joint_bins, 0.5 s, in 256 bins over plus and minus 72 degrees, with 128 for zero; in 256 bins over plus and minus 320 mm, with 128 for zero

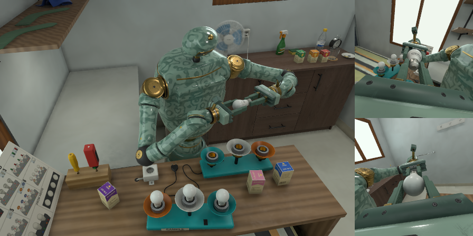R joints 55 29 -35 127 -98 53 146, 400 25 364, 1 100 1, 100 -1 0, 49. L joints 68 62 -50 127 -42 40 -70, 401 79 365, 1 -100 0, -100 -1 -1, 26. Torso joints 277. Base. Camera 1027 -581 949, -71 35 -61, 47 88 -3

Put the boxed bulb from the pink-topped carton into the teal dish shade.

128 129 129 127 132 130 125 101 127 129 129 128 129 129 127 97 128 128 128 128
